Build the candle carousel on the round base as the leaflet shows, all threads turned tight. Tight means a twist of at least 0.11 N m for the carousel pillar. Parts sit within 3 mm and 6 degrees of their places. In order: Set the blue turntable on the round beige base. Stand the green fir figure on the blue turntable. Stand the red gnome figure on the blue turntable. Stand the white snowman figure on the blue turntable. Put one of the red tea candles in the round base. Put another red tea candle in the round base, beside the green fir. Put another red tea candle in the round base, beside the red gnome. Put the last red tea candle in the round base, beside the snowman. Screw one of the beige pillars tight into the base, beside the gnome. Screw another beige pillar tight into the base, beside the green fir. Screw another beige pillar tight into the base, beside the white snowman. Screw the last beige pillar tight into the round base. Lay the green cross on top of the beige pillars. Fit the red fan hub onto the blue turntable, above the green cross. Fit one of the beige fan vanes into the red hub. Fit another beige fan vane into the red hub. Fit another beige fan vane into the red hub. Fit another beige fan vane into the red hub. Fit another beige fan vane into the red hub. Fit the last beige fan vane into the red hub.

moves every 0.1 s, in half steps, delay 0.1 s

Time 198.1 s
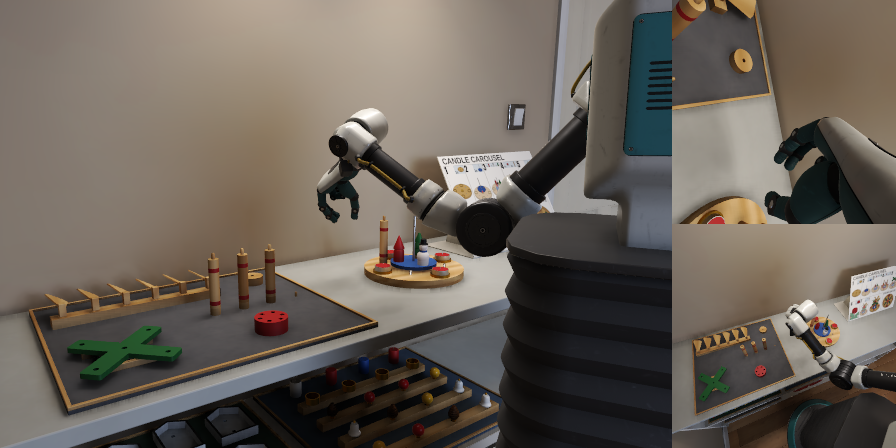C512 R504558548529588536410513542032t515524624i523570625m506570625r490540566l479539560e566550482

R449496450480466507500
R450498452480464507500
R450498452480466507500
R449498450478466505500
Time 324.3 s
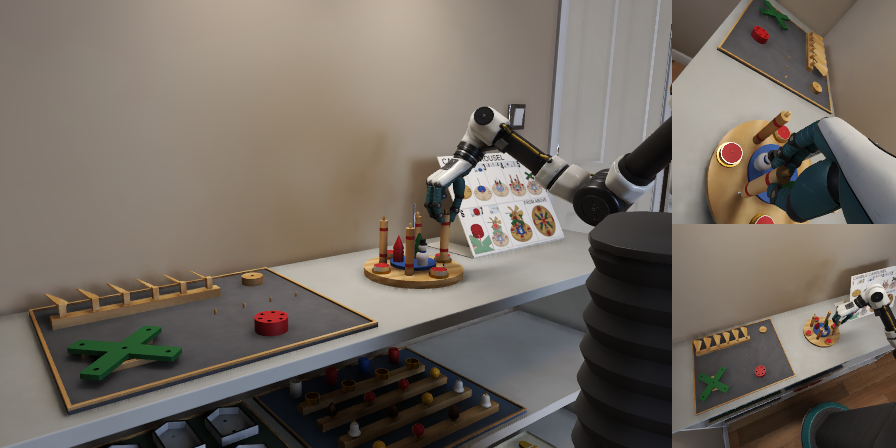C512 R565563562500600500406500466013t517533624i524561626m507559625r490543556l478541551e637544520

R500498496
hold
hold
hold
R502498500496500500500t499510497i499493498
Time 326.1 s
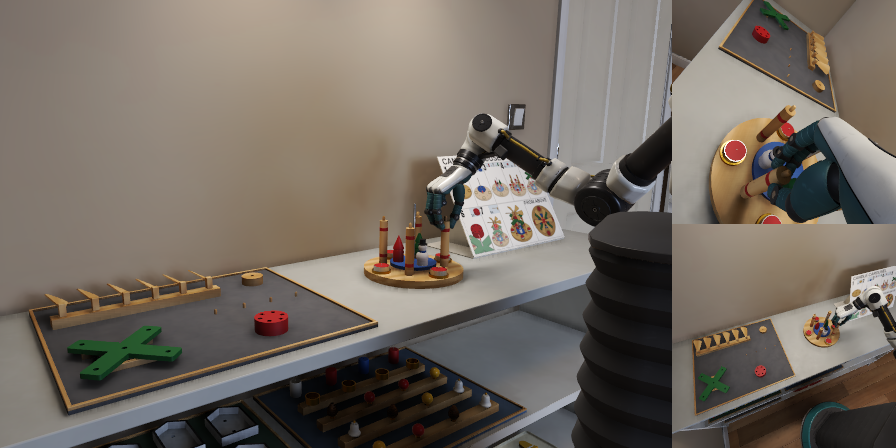C512 R565566563500600497406499466012t516533624i524561626m506559625r490543556l478541551e637544520

R502498498502588496500m499496498
R504498498502612496500t500508498m499497499
R502498496500616498500
R502498496500616498500
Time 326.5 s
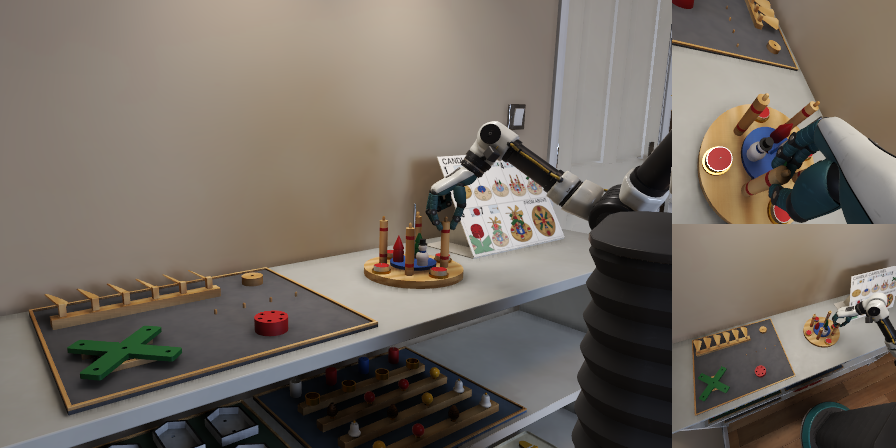C512 R565566563500600497403501524012t514533624i524561625m506558625r490543556l478541551e641551513

R502496496500612496500
R502498496500614494500
R500498496500614494500
R500498496502618494500t502507498
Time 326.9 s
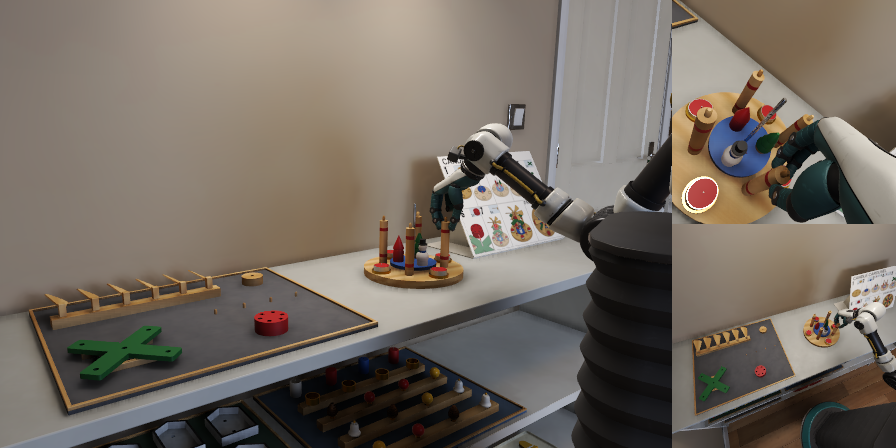C512 R566566562499600496448503585012t514533624i524561625m506558625r490543556l478541551e630558497

R500498496500620492500
R500496496500620492500
R498496496500620494500m500499500
R498496496502564496500t501504499i500498500
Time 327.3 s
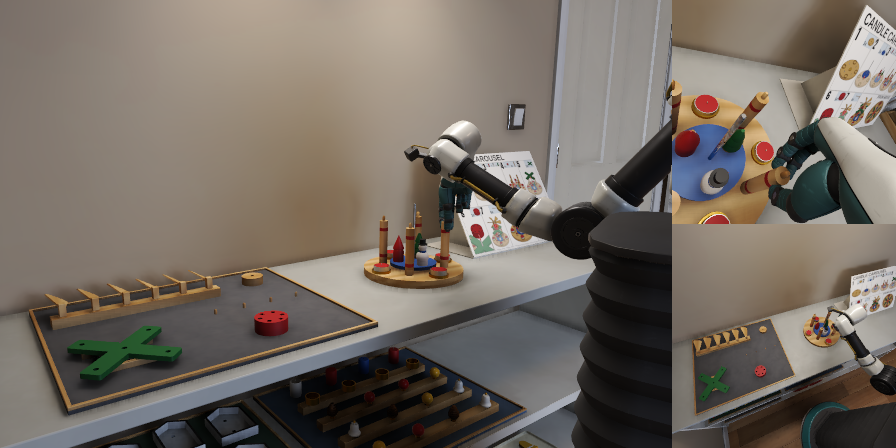C512 R566566562499600496527504596012t514532624i524561625m506557624r490543556l478541551e612554489

R500496498500476498500t501500500i500501500m500501500
R502498498500406502500t501498500i500503500m500502500
R502496500500380504500t500498500m500502500
R500496498500378504500t500499500m500502500
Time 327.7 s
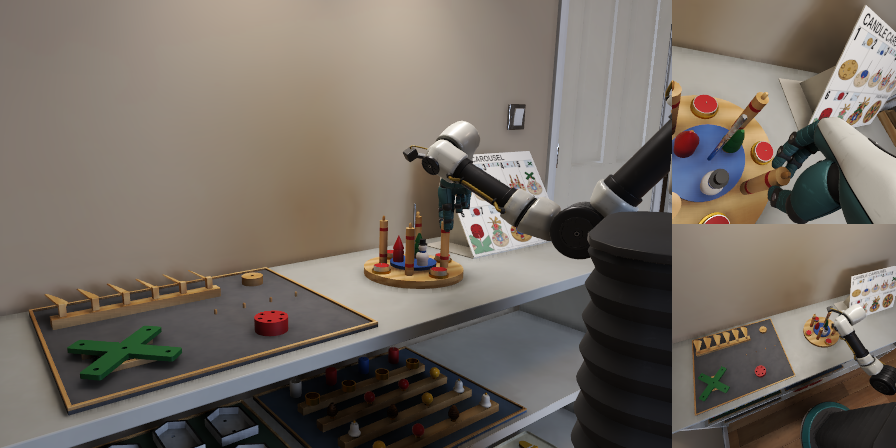C512 R565566562500600497518503598015t514530624i524562625m505559625r490543556l478541551e612553488

R498496498500380504500
R498498498500384504500m500503500r500498502l500499502
R498496498500386504500r500499504l500499503
R500496496500386504500m501503500r500498507l501497504
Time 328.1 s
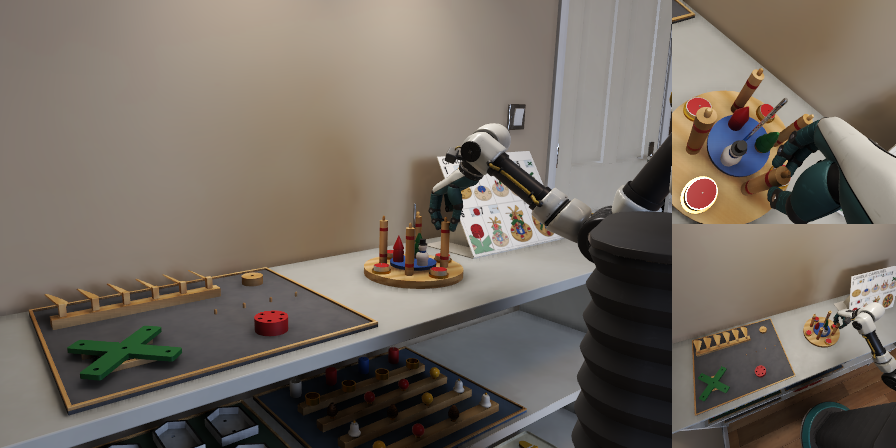C512 R565567562501600497433503574018t514529624i524564625m505562625r490542557l478541552e628558496

R500496494498386506500t501500500l501499505
R502496496498382506500t501505500i500496500m501496500r500499506l501499506
R500496498498380506500m500496500
R500494498498392506500i500495500m500496500l500500502
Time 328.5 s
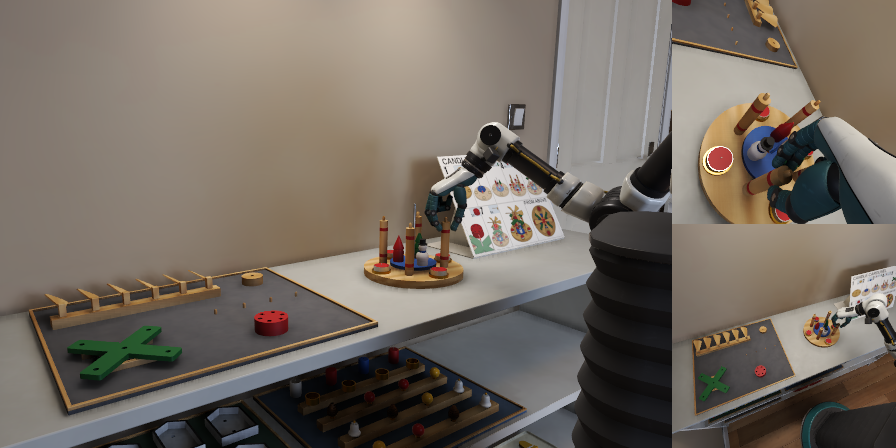C512 R565567562501600498400501505016t515532624i524562625m507562625r490540565l479539559e641552512

R500494498498434504500t500501500i500499500m499500500
R500494496498474502500t500505498i499497499m500499499r500500499l500500499
R502494496t500510497i499496498m500497498r500500497l501500497
hold
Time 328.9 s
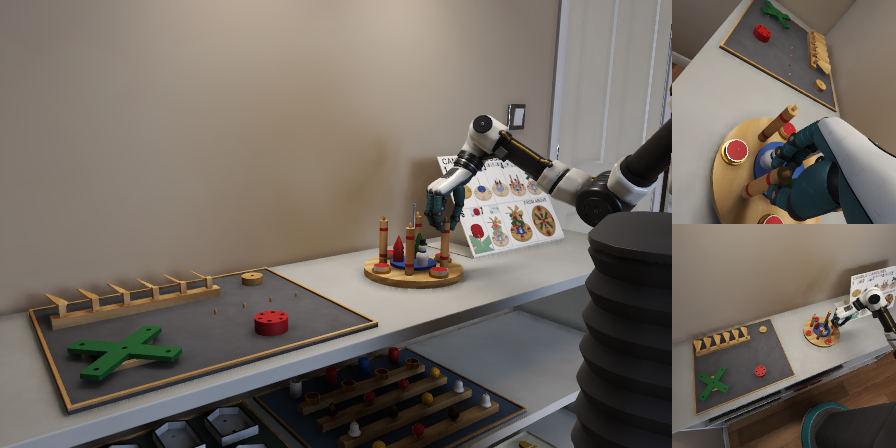C512 R565567562500600497406499466014t515532624i524561626m506561625r490541565l478539559e638545520

Ri499496499m500496499r500500497l501501497
Ri499495499r500500497l501501497
hold
Rr500500497l500500498
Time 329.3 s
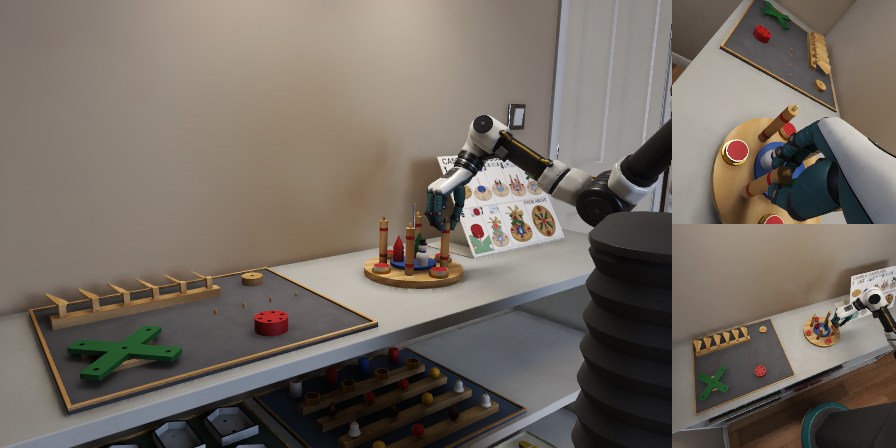C512 R565567562500600497406499466013t515533624i524561626m506561625r490540561l479540555e638544520

hold
Rr500501497l500500498
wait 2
R502494496500546498500r500501498l500501499
R502494496500592496500
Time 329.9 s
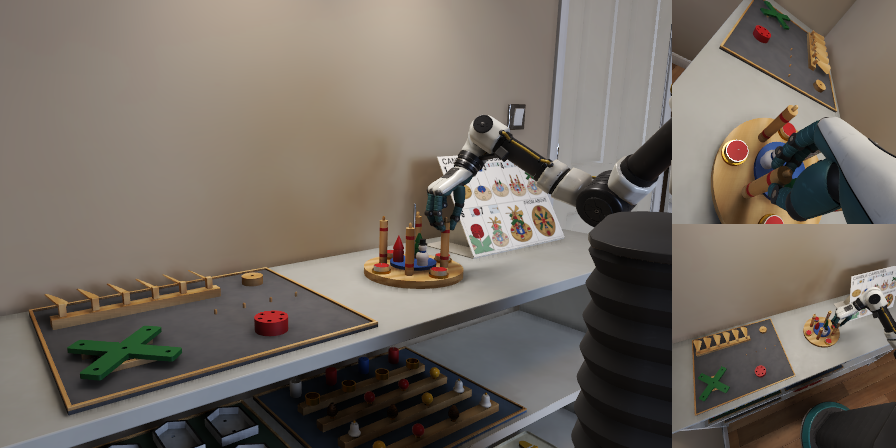C512 R565567562500600497405499468013t515533624i524561626m506561625r490541557l479540552e638544520

R502494494502616496500
R500494496502616496500r500501499l500501499
R498494496500616496500
R498494498500614496500
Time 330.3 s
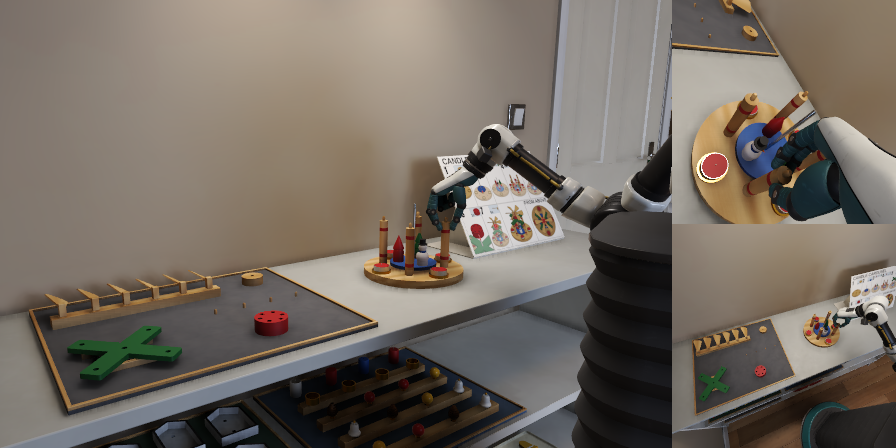C512 R565566562500600497410502543013t514533624i524561626m506561625r490542556l478541551e640554509

R500496498502612496500
R500496496502614494500
R500496496500616494500
R498496498500620494500
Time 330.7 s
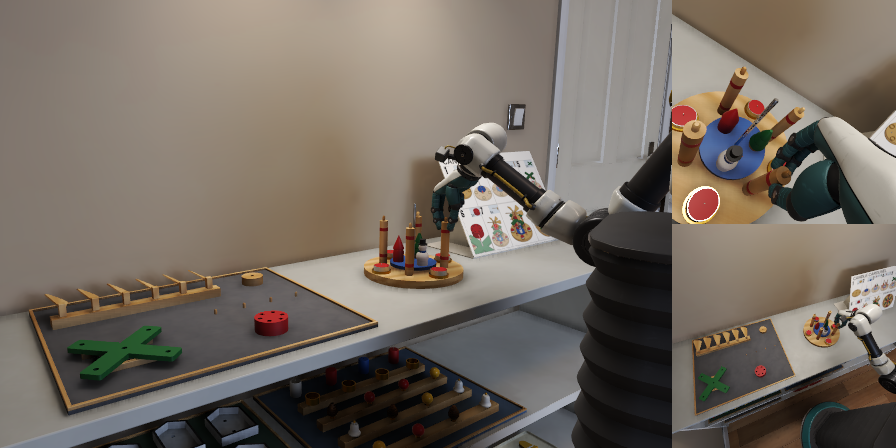C512 R565566562499600496466503594013t514533624i524561626m506561625r490543556l478542551e625558493

R498496498500620494500
R498496498500620494500t502508498i499497499
R500494498500564496500t501504499i500499499m500498499
R500494498500474498500t501500500i500501500m500501500
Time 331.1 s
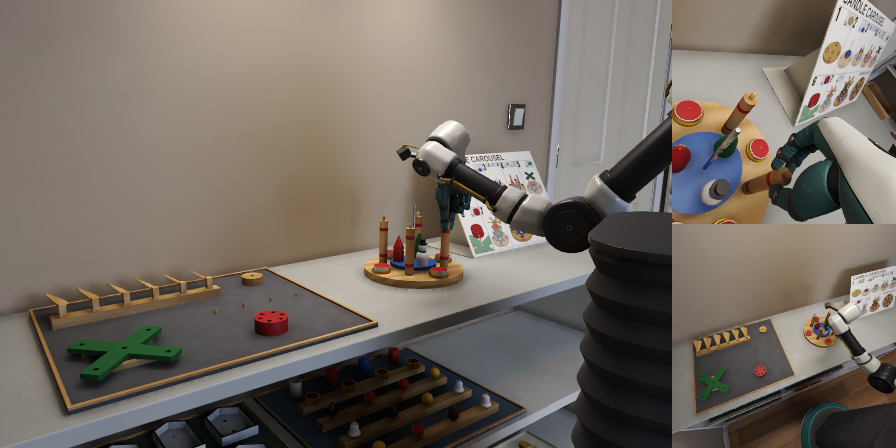C512 R565566562499600496537504593013t514533624i524560625m506560625r490543556l478542551e608551489

R502496496500406502500t500498500i500503500m500502500
R504496496500382504500t500497500i500503500m500503500
R504496496502380504500
R500496498502382504500t500499500i500501500
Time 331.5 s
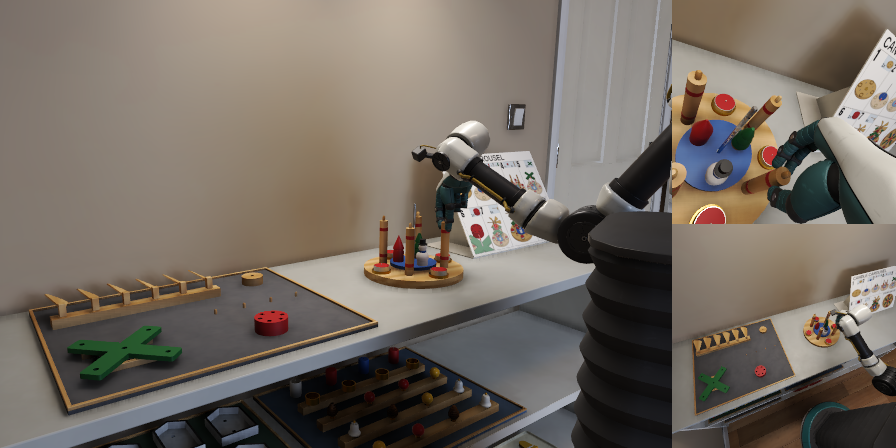C512 R565566562500600496487504599018t514530624i524563625m506563625r490543556l478542551e615555489

R498498498500384504500i500501500m500501500r500499502l501498502
R498498498500386504500r500497503l501497503
R500498496498386504500r500498506l500499504
R502496496498386504500t501500500r500499504l500500503
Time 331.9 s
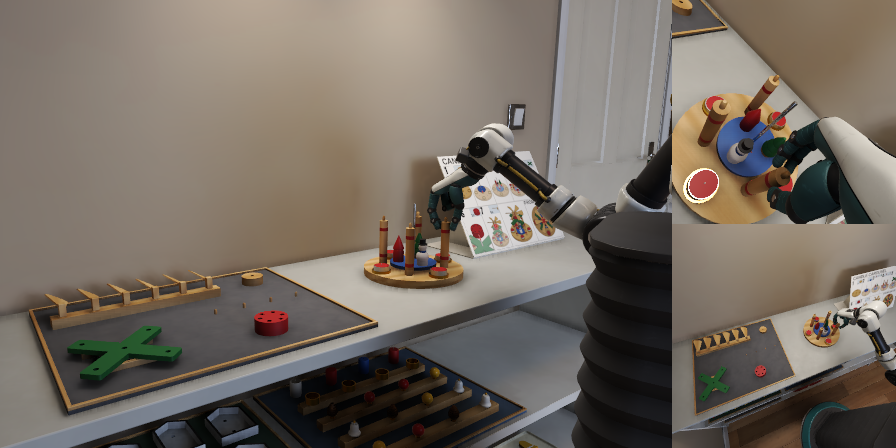C512 R565566562501600498420502561020t514529624i524564625m506564625r490540558l479539553e633557500

R502496496498382504500t501506500i500496500m500495500r500500507l500500506
R500496498498380506500
R500494498498406506500i500495500m500495500
R500494498498490502500t500502499i500499499m500499499
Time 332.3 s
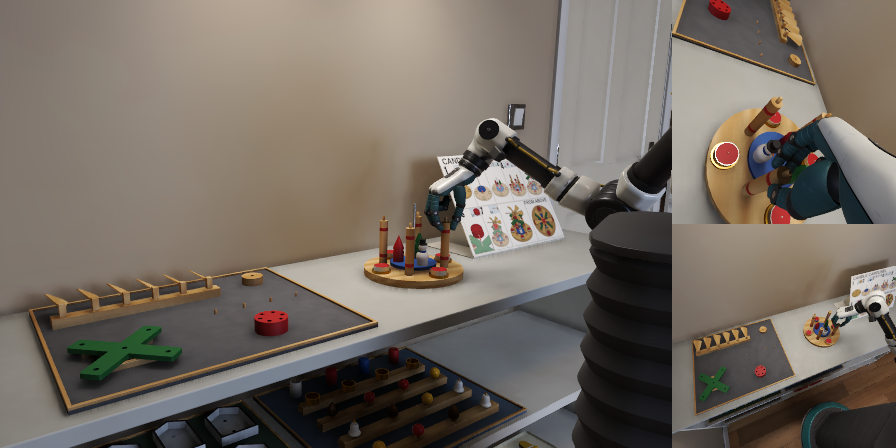C512 R565566562501600498401500486014t515532625i524562626m506561626r490540566l478539559e641549516

R502496496498568498500t500507498i499498499m500498499r500500499l501500499
R502496494498610498500t500509497i499497499m500498498r500500497l501500497
R500496494500616498500m500497498
R498496496500616496500i499495499m500496498r500500497l501500497
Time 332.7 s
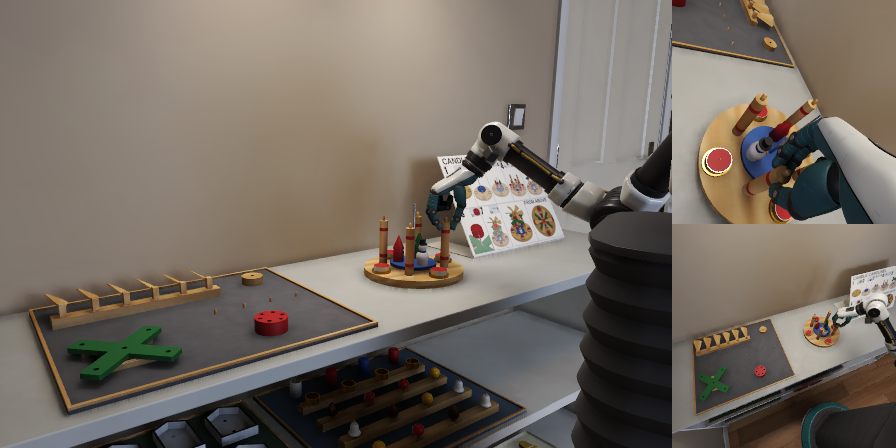C512 R565566562500600497404501528013t514534624i524562625m506561625r490540564l479539558e642552513

R498496496500614496500t502507498r500500497
R498496496500614496500l500500498
R498496496502614494500t503508498i499496499r500500497l500500498
R498496496500618494500
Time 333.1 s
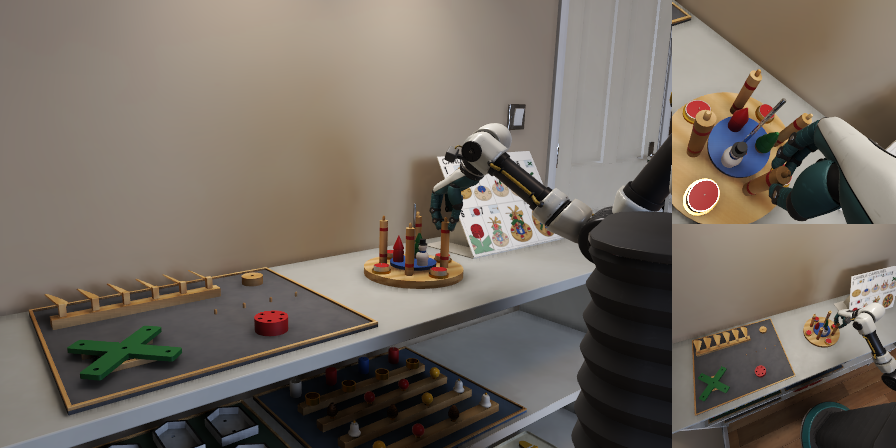C512 R565566562499600496451503587013t514533624i524561625m507561625r491540561l479539555e629558496

R498496496500620494500r500500497l500501498
R498496498500622494500
R498496498500616494500t502507498i500497499m500497499
R498494498500548496500t501503499i500499500m500499500r500500501
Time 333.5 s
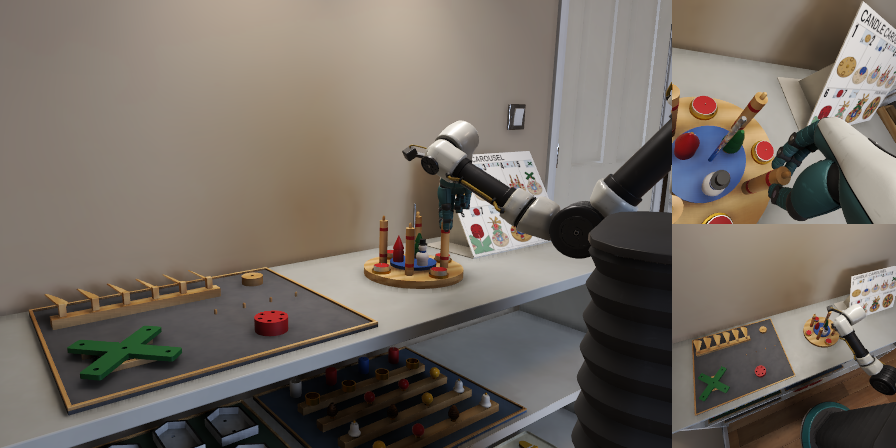C512 R565566562499600496530504595013t515533624i523561625m507560625r491540558l479540553e611553488

R500496498500460498500t500499500i500501500m500501500l500499501
R502496498500398502500t500498500i500503500m500503500
R504496496502380504500t500498500i500503500
R502496498502380504500
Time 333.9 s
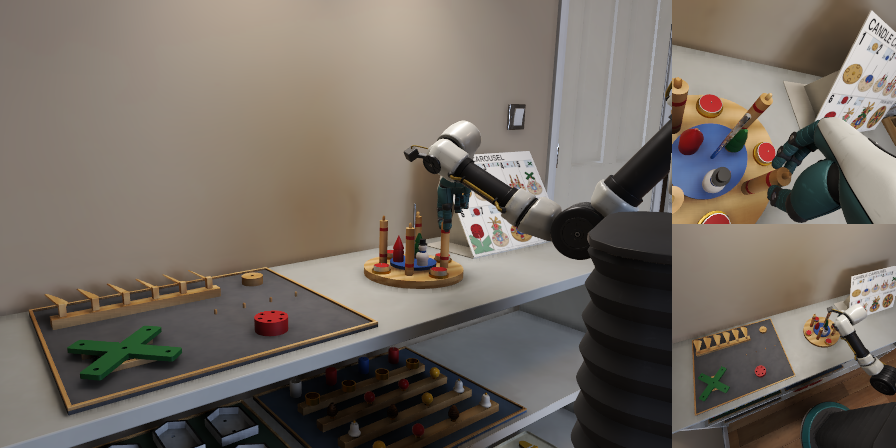C512 R565566562500600496503504600017t515530625i524563625m507563625r491540559l479539553e612554488

R500496498500382504500r500500501l500500501
R498496498500384504500r500500502l500500503
R500496496500386504500l500500503
R500496496498386504500r499500505l500500503
